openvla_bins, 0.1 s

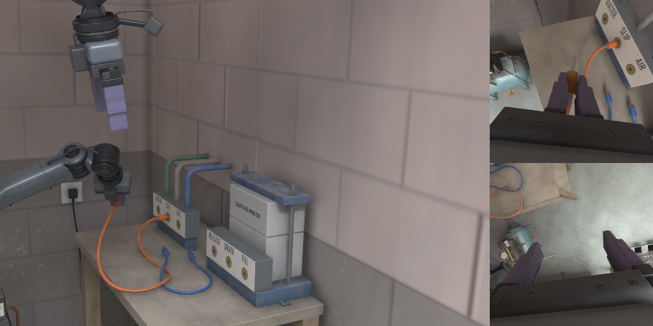R -217 -82 963, 6 90 42, 40 37 -84, 94. L -366 107 1714, -3 56 83, 100 3 1, 17. Base. Camera 648, 3 -98 -21

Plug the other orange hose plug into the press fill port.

128 128 128 128 128 128 255 141 132 114 128 137 130 0 128 128 128
